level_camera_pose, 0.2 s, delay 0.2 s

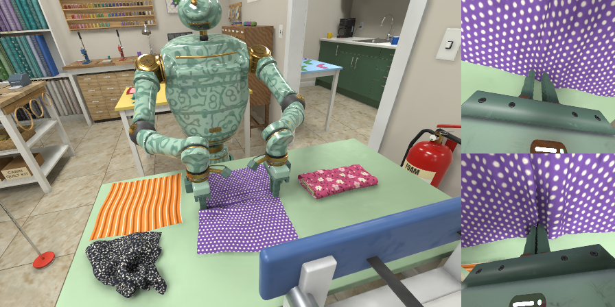R -117 525 551, -1 100 0, 24 0 -97, 2. L 123 514 601, 0 100 0, -20 0 98, 15. Base. Camera 1338, -3 51 86, 100 5 0
R471631388499600500524500403002 L531629400500600500480500598015 B500500500

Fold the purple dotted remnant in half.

R471632388499600501524501403002 L531628400500600500480500598055
